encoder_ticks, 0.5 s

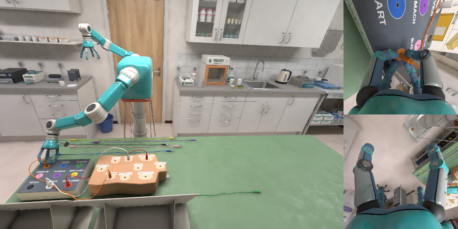R joints 104 45 -53 91 113 -115 -13, 398 -125 1396, -1 0 -100, 0 100 0, 126, tips 0 -73 123, 72 0 123, 0 72 123, -72 0 123. L joints 31 57 -46 70 -153 81 155, 461 618 926, 6 65 -76, -68 59 44, 22, tips 0 20 123, 14 0 121, 0 -15 122, -20 0 123. Torso joints 616. Base. Camera -155 1350 1625, -10 -88 -47, -99 9 5
3232,2558,1443,3080,3332,736,1899,126,0,-73,123,72,0,123,0,72,123,-72,0,123,2403,2692,1530,2849,309,2965,3814,22,0,20,123,14,0,121,0,-15,122,-20,0,123,616,0,0,2048

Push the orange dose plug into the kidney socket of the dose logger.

3231,2558,1443,3081,3333,736,1900,126,0,-73,123,72,0,123,0,72,123,-72,0,123,2403,2716,1541,2918,323,3019,3824,30,0,20,123,24,0,124,0,-23,124,-20,0,124,616,0,0,2048
